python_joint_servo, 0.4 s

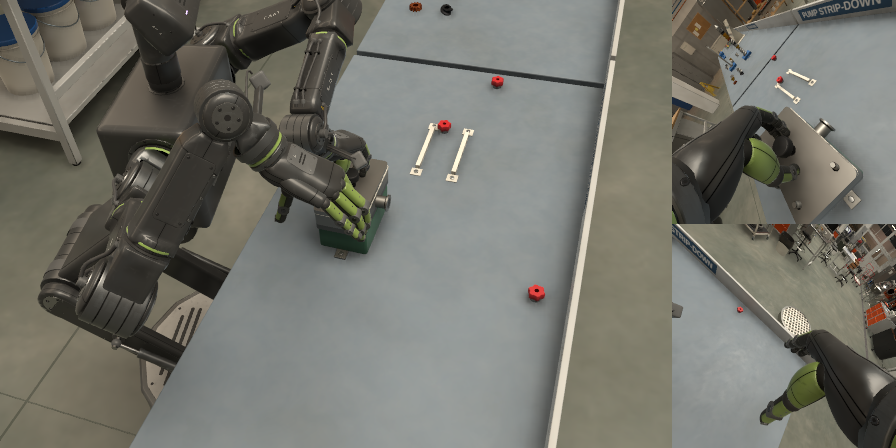R joints 138 69 -84 102 -83 106 -146, 379 -356 355, 0 0 -100, 100 0 0, 96, tips 15 -12 123, 21 106 124, 4 106 125, -13 107 122, -28 104 102. L joints 120 -8 -102 95 108 -112 158, 359 -30 130, -2 7 -100, -44 -90 -5, 44, tips 15 -17 125, 24 -77 125, 6 -76 125, -10 -40 66, -21 -38 61. Torso joints 283. Base. Camera 565 -1064 1092, -16 68 -72, 98 16 -7
right.servo_j([2.409, 1.207, -1.460, 1.777, -1.441, 1.842, -2.550])
right.gripper.move(0.096)
right.move_thumb(0.015, -0.012, 0.123)
right.move_index(0.021, 0.106, 0.124)
right.move_middle(0.004, 0.106, 0.125)
right.move_ring(-0.013, 0.107, 0.122)
right.move_little(-0.028, 0.104, 0.102)
left.servo_j([2.101, -0.137, -1.775, 1.659, 1.881, -1.947, 2.757])
left.gripper.move(0.044)
left.move_thumb(0.015, -0.017, 0.125)
left.move_index(0.024, -0.077, 0.125)
left.move_middle(0.006, -0.076, 0.125)
left.move_ring(-0.010, -0.040, 0.066)
left.move_little(-0.021, -0.038, 0.061)
torso.move(0.283)
base.move(0.000, 0.000, 0.000)

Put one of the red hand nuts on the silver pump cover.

left.servo_j([2.127, -0.128, -1.755, 1.636, 1.906, -1.976, 2.754])
left.move_index(0.024, -0.076, 0.125)
left.move_middle(0.006, -0.077, 0.125)
left.move_ring(-0.010, -0.041, 0.066)
left.move_little(-0.021, -0.039, 0.060)
